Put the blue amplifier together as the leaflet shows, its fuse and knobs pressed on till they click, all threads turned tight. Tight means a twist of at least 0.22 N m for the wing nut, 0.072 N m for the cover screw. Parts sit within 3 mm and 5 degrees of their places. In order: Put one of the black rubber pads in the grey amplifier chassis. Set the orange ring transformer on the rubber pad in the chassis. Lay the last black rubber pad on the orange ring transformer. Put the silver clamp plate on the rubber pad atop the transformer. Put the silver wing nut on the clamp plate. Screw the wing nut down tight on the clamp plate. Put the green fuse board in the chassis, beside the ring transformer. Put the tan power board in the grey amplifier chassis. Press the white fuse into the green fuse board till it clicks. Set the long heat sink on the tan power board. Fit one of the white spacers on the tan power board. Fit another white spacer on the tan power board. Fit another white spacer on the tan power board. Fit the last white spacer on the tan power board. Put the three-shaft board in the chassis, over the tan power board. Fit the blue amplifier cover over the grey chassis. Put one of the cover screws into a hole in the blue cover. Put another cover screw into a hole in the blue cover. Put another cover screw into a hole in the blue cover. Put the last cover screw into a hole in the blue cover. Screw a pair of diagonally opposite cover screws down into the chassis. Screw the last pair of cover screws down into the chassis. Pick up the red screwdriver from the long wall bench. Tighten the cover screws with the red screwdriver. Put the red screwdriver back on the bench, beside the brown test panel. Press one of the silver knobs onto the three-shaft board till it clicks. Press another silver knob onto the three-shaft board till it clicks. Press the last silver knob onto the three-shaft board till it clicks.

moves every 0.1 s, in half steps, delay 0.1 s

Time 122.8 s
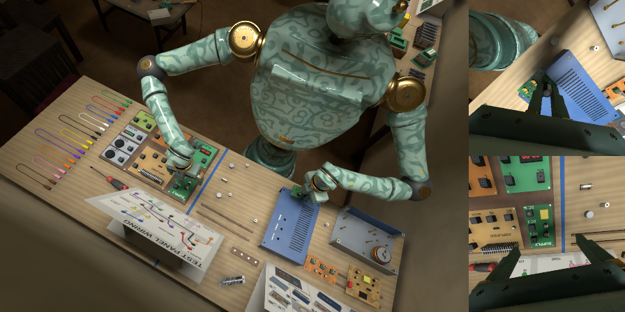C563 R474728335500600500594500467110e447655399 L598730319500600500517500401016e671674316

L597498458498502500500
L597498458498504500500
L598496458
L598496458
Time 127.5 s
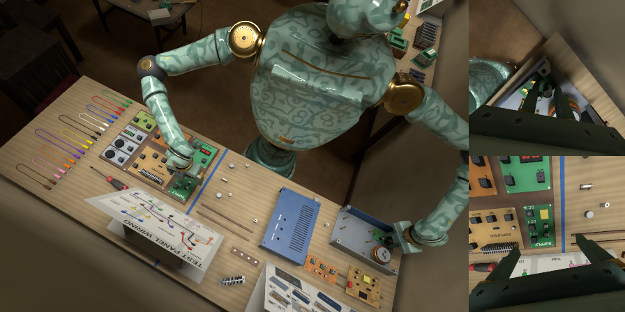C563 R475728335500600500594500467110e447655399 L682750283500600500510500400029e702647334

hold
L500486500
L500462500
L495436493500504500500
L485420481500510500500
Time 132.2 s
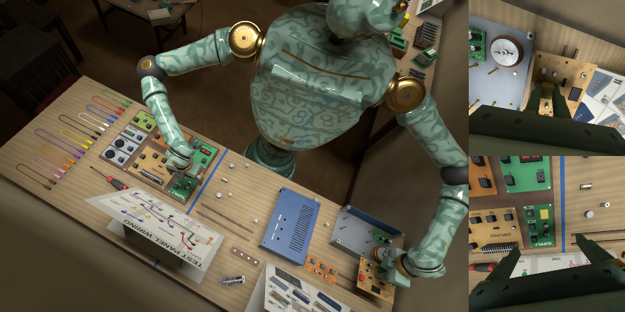C563 R474728335500600500594500467110e447655399 L652731258496599489457488410021e693654324

L503500614511504496500
L502504616511504496500
L502514608509504497500
L502530594509504497500
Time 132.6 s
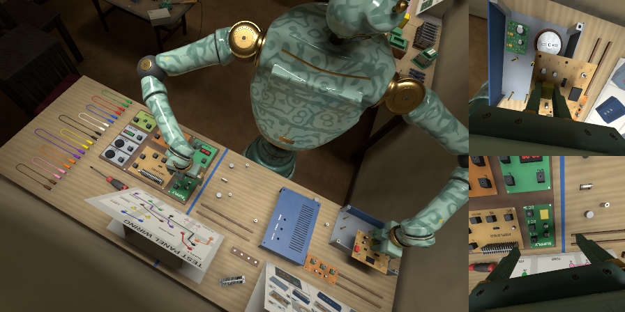C563 R474728335500600500594500467110e447655399 L653731282499600496454496411021e701646332

L501542565507504497500
L501546531
L501536508
L500516502
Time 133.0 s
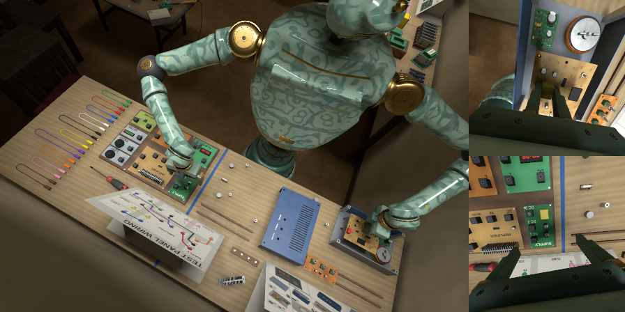C563 R474728335500600500594500467110e447655399 L653739293500600499452499412021e701648333

hold
hold
hold
L500502502502498500500
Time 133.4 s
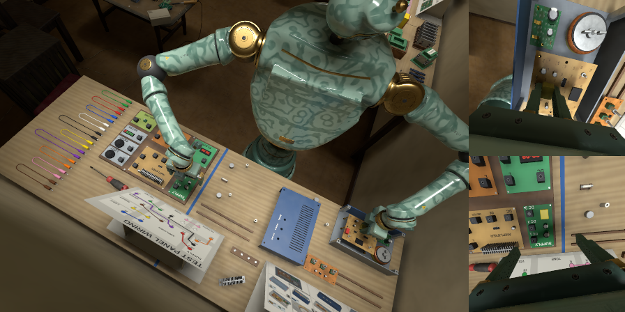C563 R474728335500600500594500467110e447655399 L653741293500600499452499412021e701648333

L499506504
L500510502
L500510500
L500508500
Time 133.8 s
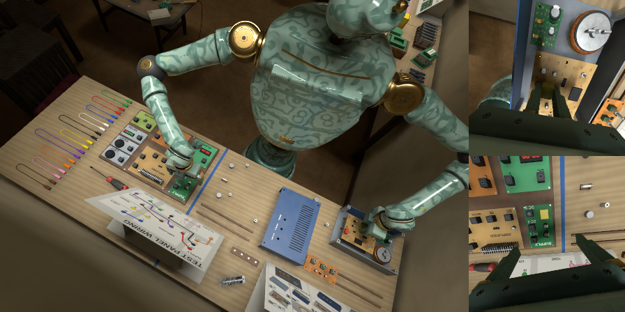C563 R474728335500600500594500467110e447655399 L653743293500600500453500412021e701650333

L500506502
L500504502
L500504500
hold
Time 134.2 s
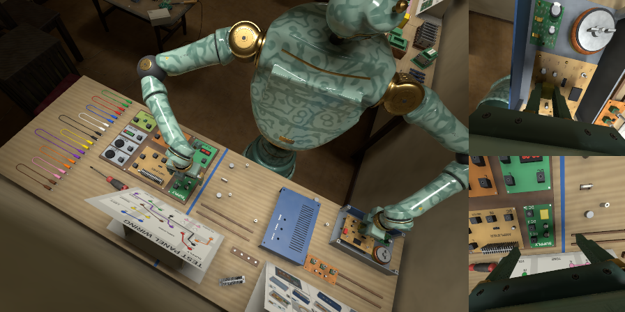C563 R474728335500600500594500467110e447655399 L653744294500600500453500412021e700650333

L502500500
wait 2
L500506500
L500514500
L500522500
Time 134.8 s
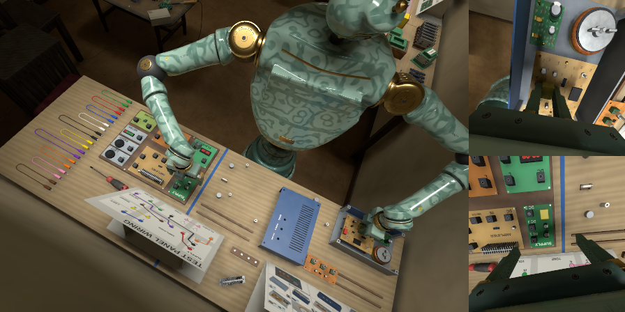C563 R474728335500600500594500467110e447655399 L653745294500600500453500412021e700651332

L500524500
L502522500
L502516500
L500512500
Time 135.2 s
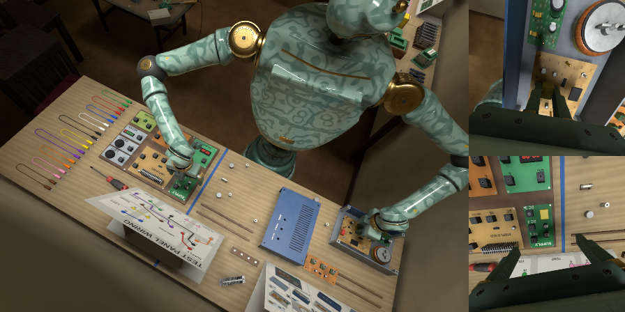C563 R474728335500600500594500467110e447655399 L653750294500600500453500412021e699654332

L500508500
L500504500
hold
hold
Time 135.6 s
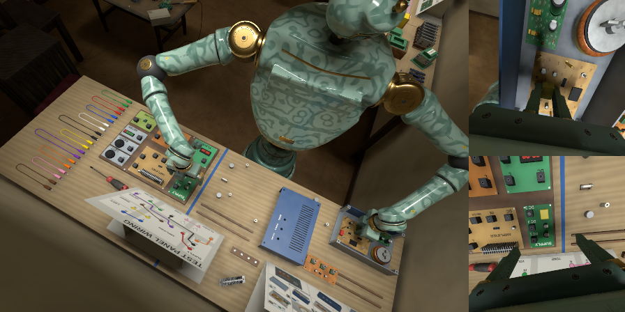C563 R474728335500600500594500467110e447655399 L653751294500600500453500412021e698655332

L502502500498500502510
L502502500498500502508
hold
hold
hold
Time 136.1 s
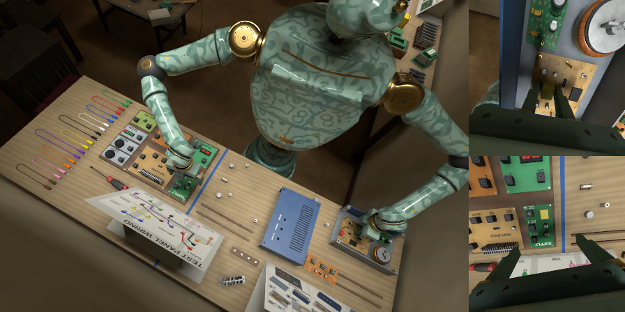C563 R474728335500600500594500467110e447655399 L653752294500600499453499412029e699655332

hold
L500488500
L500464500
L495436503
L487414506502500500500
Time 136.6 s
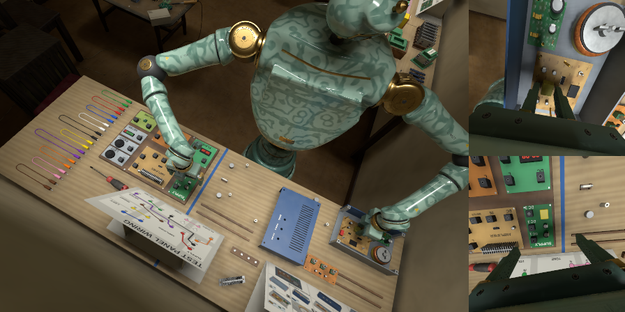C563 R475728335500600500594500467110e447655399 L653744294500600499453499412029e701650333

L465422514504500503500
L431448527503500505500
L406476537505500507500
L398494541505500507500
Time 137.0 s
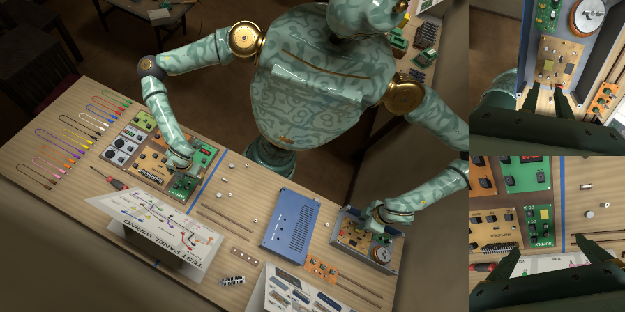C563 R474728335500600500594500467110e447655399 L640732299497600501453499412029e700649331

L397502543505500505500
L396502541503500507500e453554466
L396502539503500507500e447554467
L398500541505500507500
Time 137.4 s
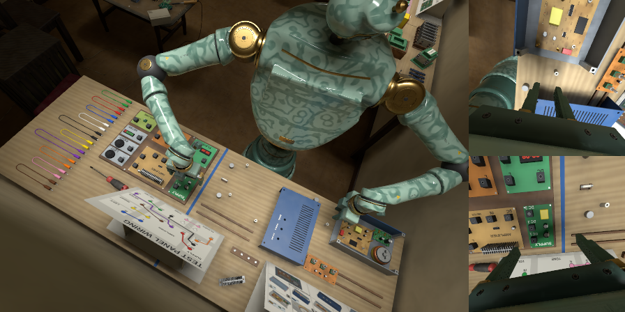C563 R474728335500600500594500467110e447655399 L618733307492600503453499412029e690662324

L398502541505500507500
L398502541503500507500
L398502541503500507500
L398502541503500507500
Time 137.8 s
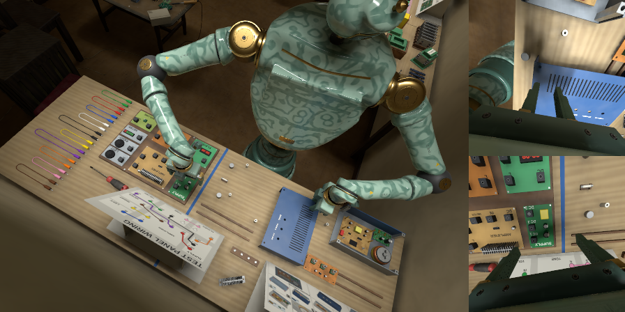C563 R474728335500600500594500467110e447655399 L596733316488599506453500412029e674674319

L398500541503500507500
L398500539503500507500
L398502541505500507500
L398500541505500507500
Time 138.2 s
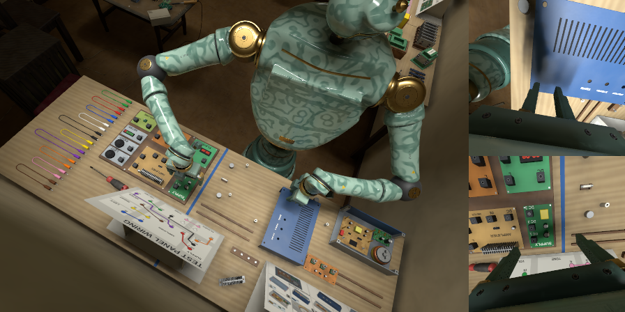C563 R474728335500600500594500467110e447655399 L573734325483598509453500411029e655682315

L398500541503500507500e406532506
L400502540503500507500e407530512
L400502542503500507500e406522516
L398500541503500507500e407516521
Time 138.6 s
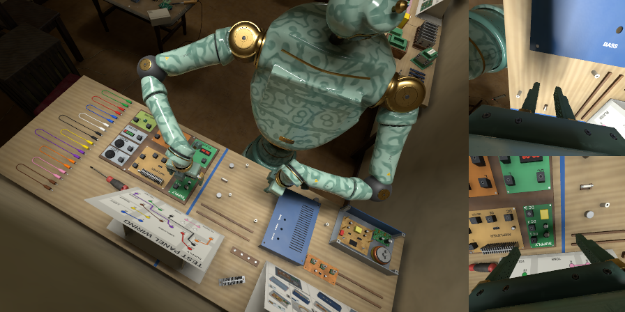C563 R474728335500600500594500467110e447655399 L551734333480597511453501412029e634688317

L398500539503500507500
L398500541503500507500
L398504539503500509500
L400514540503500509500
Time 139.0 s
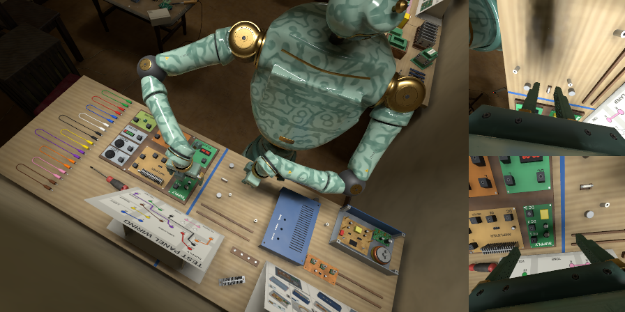C563 R474728335500600500594500467110e447655399 L529735342476596514453501412029e614689323

L415530534503500509500
L437550526503500507500
L461560516503500507500
L481554507
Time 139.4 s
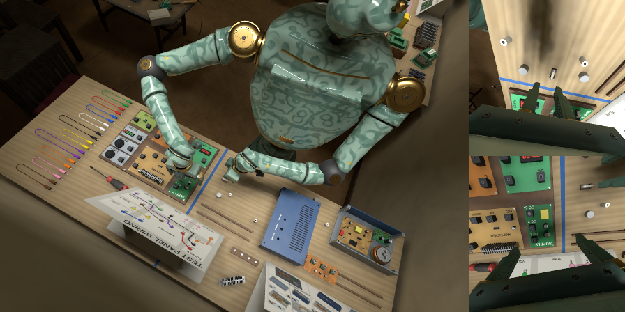C563 R474728335500600500594500467110e447655399 L514744348472595516453501412029e602690332

L496538501
L500518500499500504500
L502506498
hold
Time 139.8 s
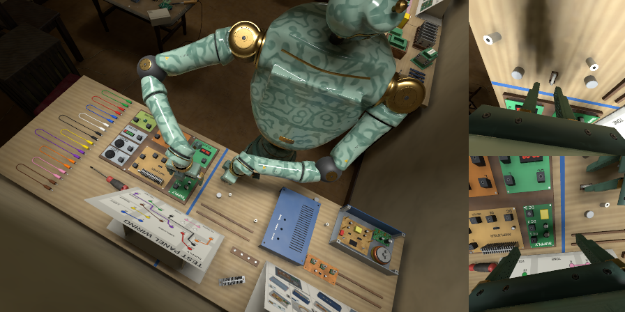C563 R474728335500600500594500467110e447655399 L514749348470594516453500412029e602691334

hold
hold
L497512491500498500486
L496524485
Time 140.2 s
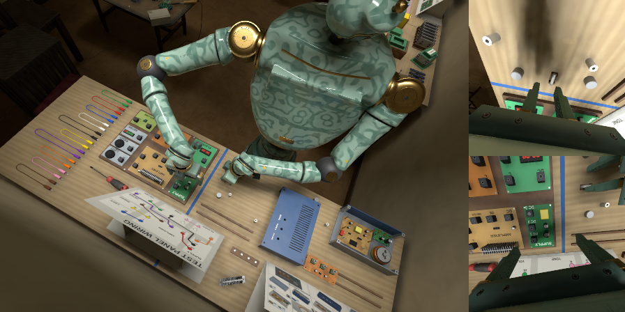C563 R474728335500600500594500467110e447655399 L513750347470594516453500412015e602691334

L498524487498498500500
L499518496
L500510500
hold
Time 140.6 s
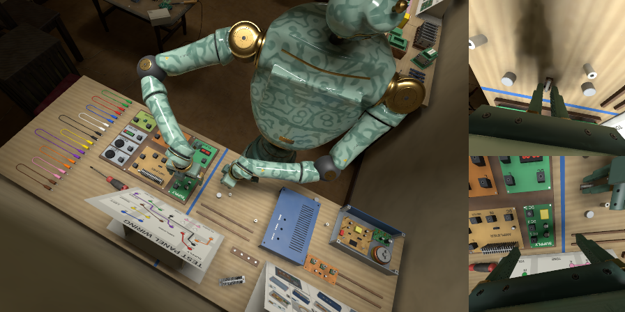C563 R474728335500600500594500467110e447655399 L513754346470594515454500411015e601691335

hold
hold
L500498500500500500485
hold
hold
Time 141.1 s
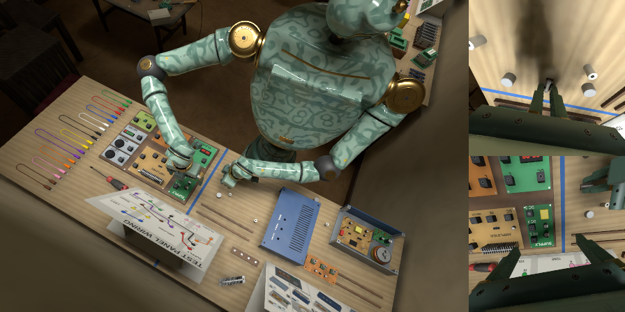C563 R474728335500600500594500467110e447655399 L513754346470594515454500411005e601691335

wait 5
L502494500
L502484500
L502464498500492502500
L503442496500478502500
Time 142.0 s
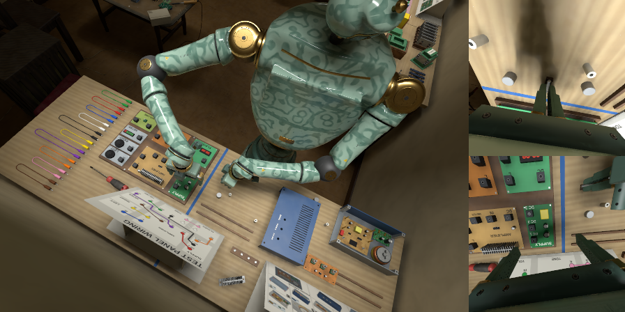C563 R474728335500600500594500467110e447655399 L513752346470594515455499411005e602691334

L513428486500466500500
L532422469498458500500
L553434452498452500500
L570462437498450500500
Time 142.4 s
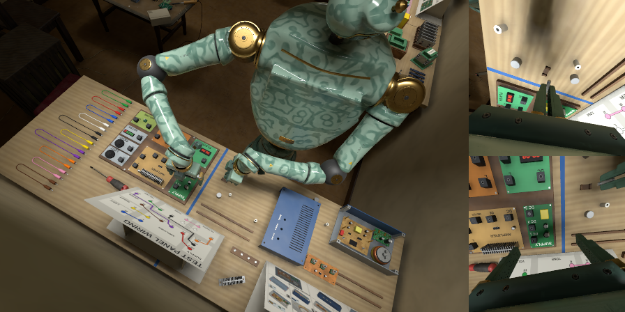C563 R474728335500600500594500467110e447655399 L518736341466594505480498402005e610692329

L579484428498452498500
L584492425498452498500
L586496425498450500500
L585498427498450500500
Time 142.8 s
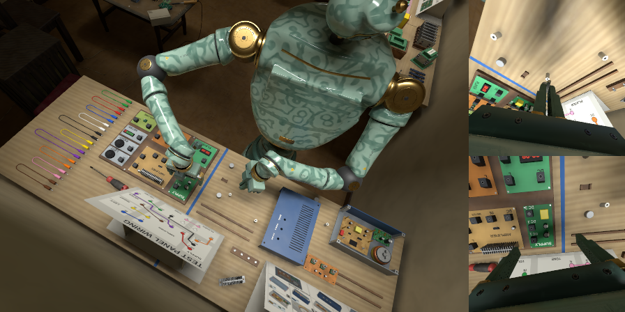C563 R474728335500600500594500467110e447655399 L534732326466594492516497401005e626694326

L588498426498450498500
L588498426498450498500
L588498426498450498500
L587498428498450498500
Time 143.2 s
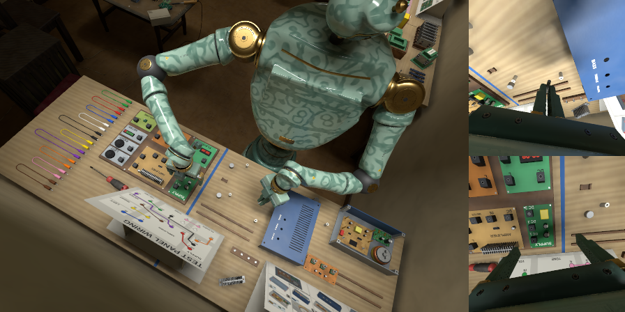C563 R474728335500600500594500467110e447655399 L553732310472594479550496414005e641694326

L587496428498450498500
L587496428498452498500
L589496430498452498500
L594498437498450498500
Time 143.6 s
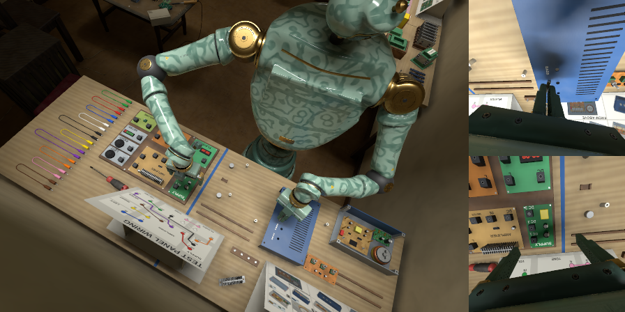C563 R474728335500600500594500467110e447655399 L571731294482594470578495437005e652692326

L600498450498450498500
L604496463499452496500
L609498478499452496500
L611500493498452498500
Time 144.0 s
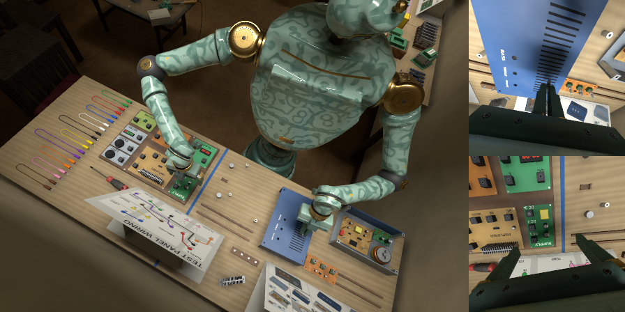C563 R474728335500600500594500467110e447655399 L593730284496594465595493469005e664690329

L613500503500452498500
L612500507501450496500
L612500507501450496500
L612502509501452496500
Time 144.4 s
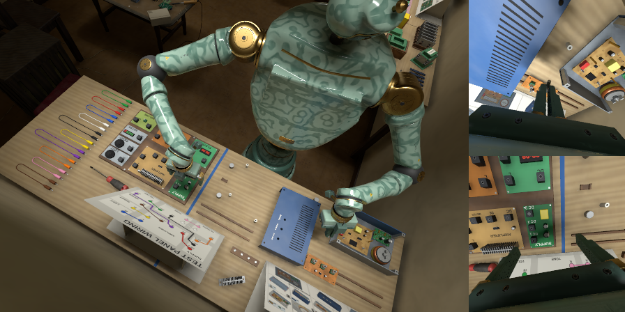C563 R475728335500600500594500467110e447655399 L617731285510594466599491505005e678685335

L614502509501452496500
L612500511502450498500
L610500511502450498500
L612500511502452498500
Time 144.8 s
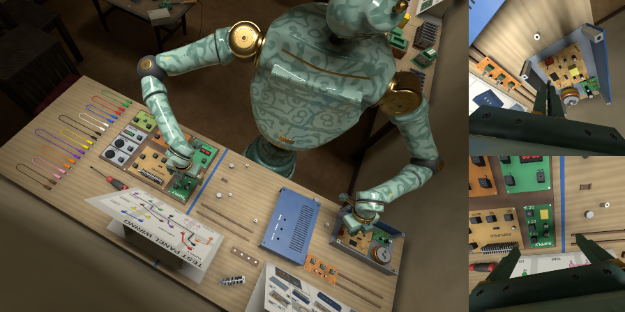C563 R475728335500600500594500467110e447655399 L641731287522594473591490541005e692675341

L612500511502452498500
L610498511502452498500
L610502511503452496500
L608510510503450496500
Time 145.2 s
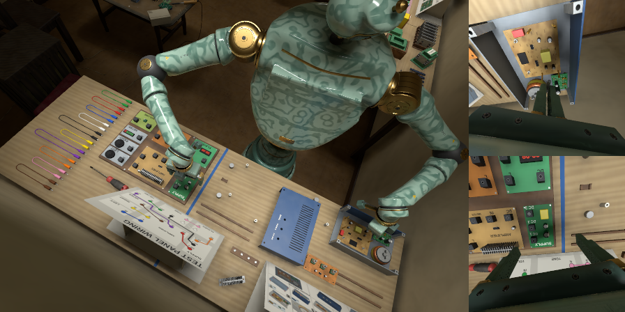C563 R475728335500600500594500467110e447655399 L665731289531594484571489570005e702661344

L588530507502456498500
L556554505500468500500
L528562505500482500500
L510554502500492498500
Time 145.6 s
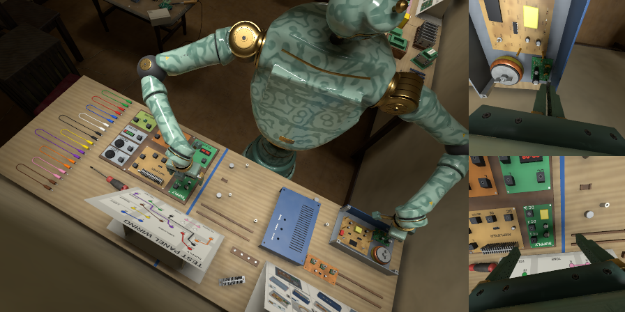C563 R475728335500600500594500467110e447655399 L681739290535593495547487587005e702661346

L500536500
L496516501
L498504502
hold
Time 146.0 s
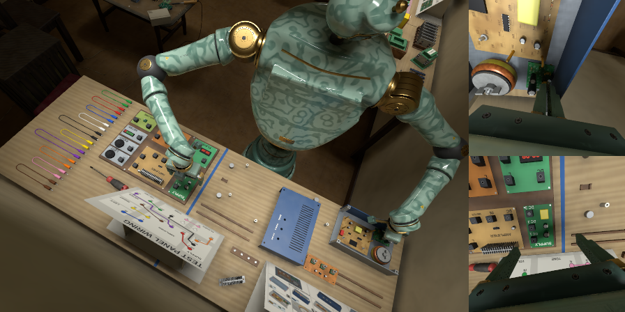C563 R474728335500600500594500467110e447655399 L682746290536593496546486588005e700666347

hold
L498504500
L496508499502502500500
L498508500
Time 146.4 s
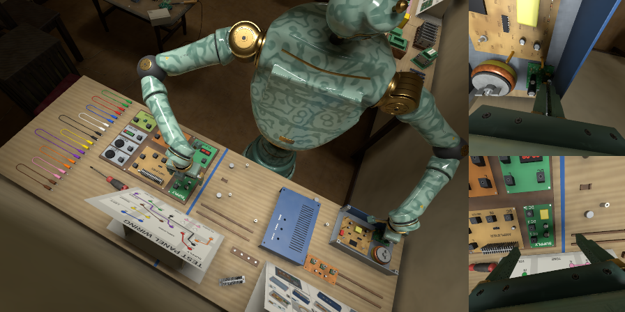C563 R474728335500600500594500467110e447655399 L682747290536593496546486588005e700667347

L500508500
L500508500
L500508500
L500506500
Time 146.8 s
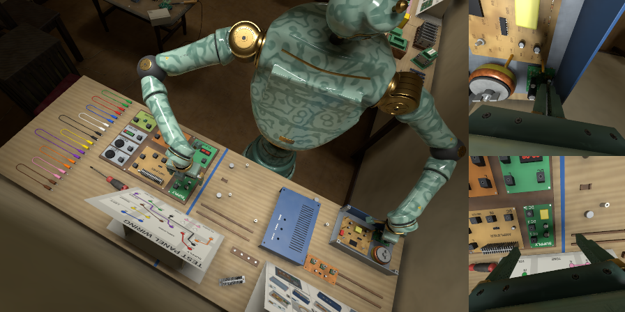C563 R475728335500600500594500467110e447655399 L681748290536593496547485587005e699668347

L500506500
hold
hold
L502504502
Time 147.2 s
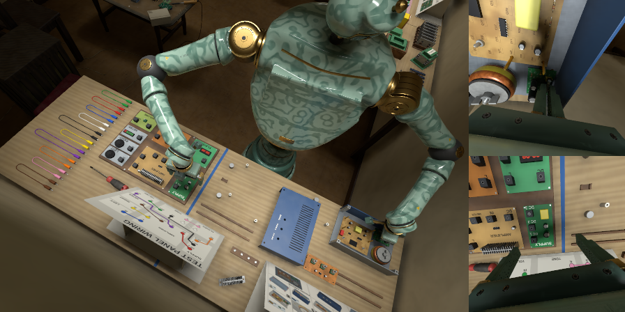C563 R474728335500600500594500467110e447655399 L681749290536593496547486587005e699669347

L502508502
hold
L500510502
L500512502
L502510502
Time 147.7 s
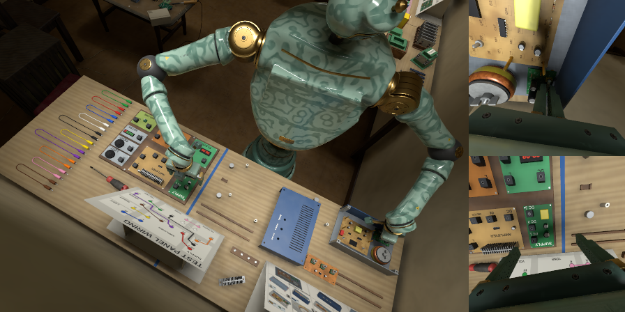C563 R474728335500600500594500467110e447655399 L681750290536593496547486587005e698670347

hold
hold
L502504502
L502498502
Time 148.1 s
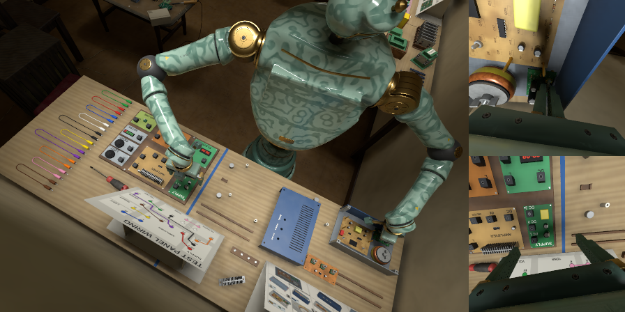C563 R474728335500600500594500467110e447655399 L681750290536593496547486587005e698670347

L500494502
L500492502
hold
hold
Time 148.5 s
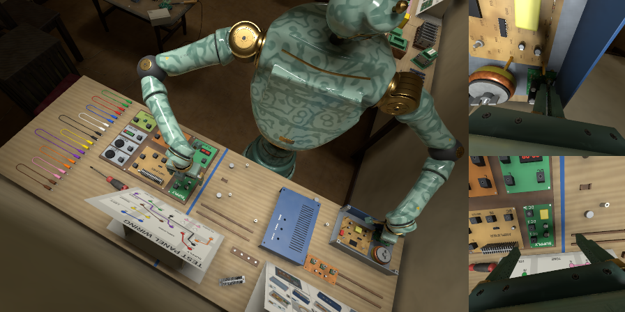C563 R474728335500600500594500467110e447655399 L681749290536593496547486587005e699669347

hold
L502500502
L502504502
L502506502
L500506502
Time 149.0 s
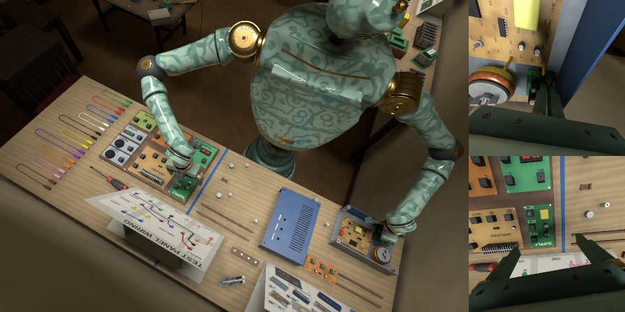C563 R474728335500600500594500467110e447655399 L681750290536593496547486587005e699669347

hold
hold
L502502502500500500510
L502502502500500500508
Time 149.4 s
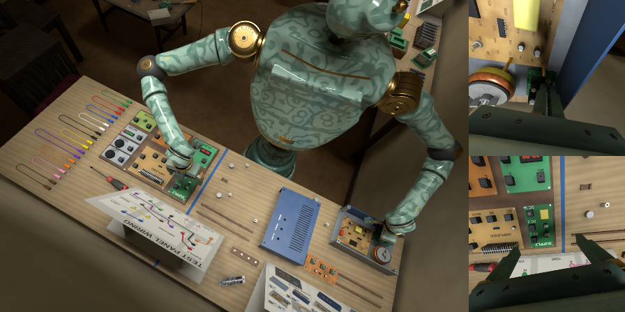C563 R474728335500600500594500467110e447655399 L681750290536593496547486587014e698669347

hold
hold
L500498500
L500484500
L500464500
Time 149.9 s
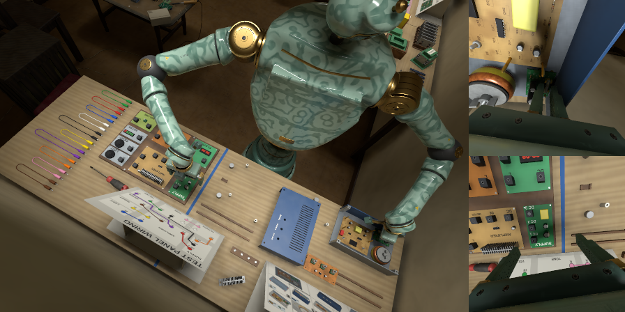C563 R475728335500600500594500467110e447655399 L681750290536593496547486587013e699669347

L498458500501510508500
L496462499503522517500
L494470499506530521500e526444502
L494476499508536524500e522444502
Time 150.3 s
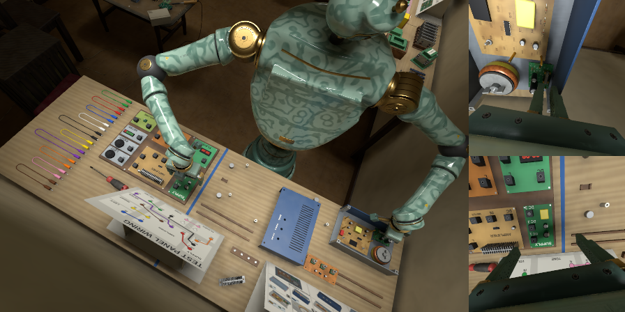C563 R474728335500600500594500467110e447655399 L681742290528596494557488582013e704658347

L492478499508538526500
L492478501510538524500
L494478501512538524500
L494478501512536522500e506474499
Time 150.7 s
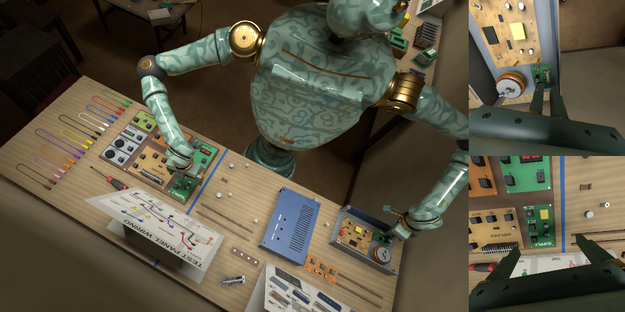C563 R474728335500600500594500467110e447655399 L679737290509599496578495562013e708646346

L496484501508524514500e504490503
hold
hold
hold
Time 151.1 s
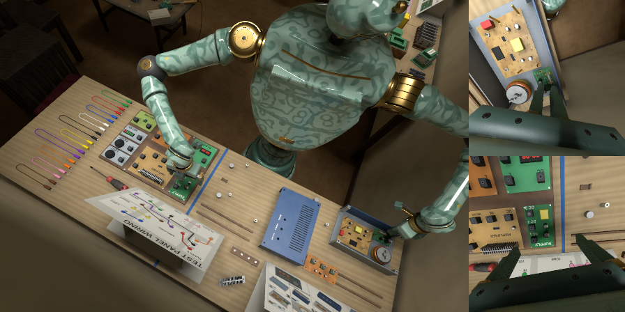C563 R474728335500600500594500467110e447655399 L679735290500600500587500550013e708644346

B500500498
B501500490
B502499478
B502498465
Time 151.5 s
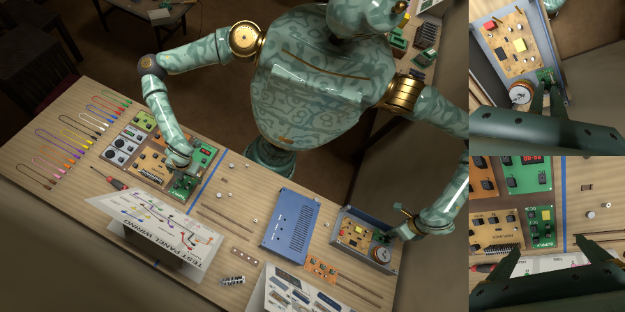C563 R472728338500600500593500464110e447655403 L675735287500600500588500547013e706644342

B503497453
B504496444
B504495436
B504495429
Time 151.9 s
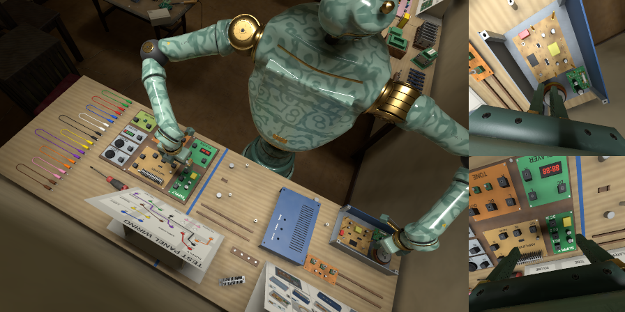C563 R461728356500600500586500450110e447655424 L653735273500600500594500533013e693644322

B505495424
B505495423
B505494423
B505494426
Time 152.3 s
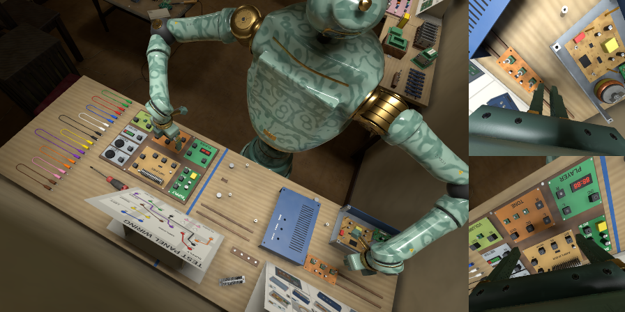C563 R451728383500600500573500431110e453655453 L619735259501600500599500510013e669644298

B505495431
B504496437
L502500500502500500500 B503497446
L502500500 B503497457
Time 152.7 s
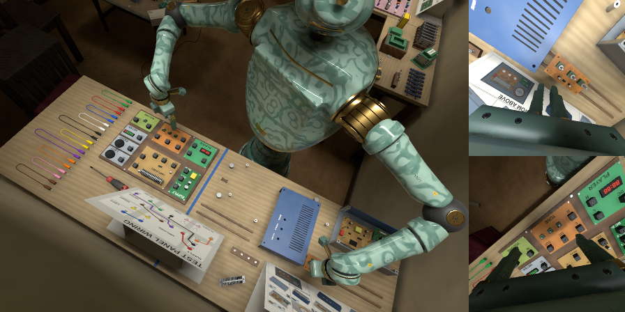C563 R448728407500600500558500419110e463655475 L589735253501600500600499492013e645644282

B503498468
B502499481
hold
hold
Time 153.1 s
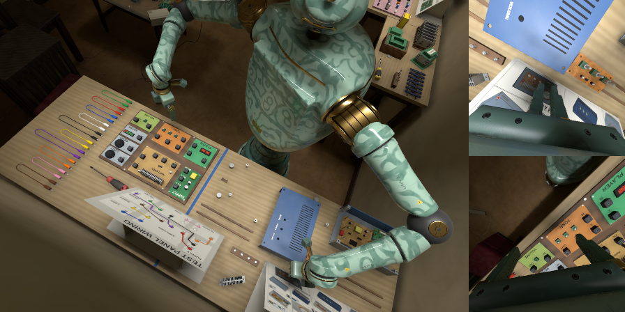C563 R448728415500600500553500415110e467655482 L579735253501600501599499485013e637644278

hold
hold
hold
hold
